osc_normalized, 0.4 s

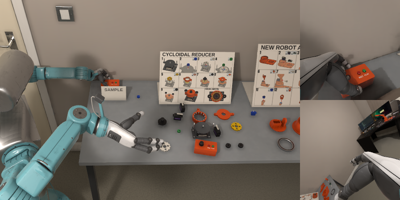R 487 -389 503, 97 8 -22, 4 -98 -20, 96, tips 15 -12 123, 21 106 124, 4 106 125. L 640 364 45, 51 -27 -81, -46 -89 1, 45, tips 16 -6 124, 15 -87 125, 7 -44 73. Base. Camera 172 -897 1216, 37 61 -70, 87 -49 4

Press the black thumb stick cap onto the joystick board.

[0.000, 0.000, 0.000, 0.000, 0.000, 0.000, -1.00, 0.000, 0.000, 0.000, 0.000, 0.000, 0.000, 0.000, 0.000, 0.000, -0.010, -0.097, 0.308, -0.034, -0.021, -0.141, 0.43, 0.000, -0.068, 0.000, -0.001, 0.077, 0.000, 0.000, 0.000, 0.000, 0.000, 0.000, 0.000]
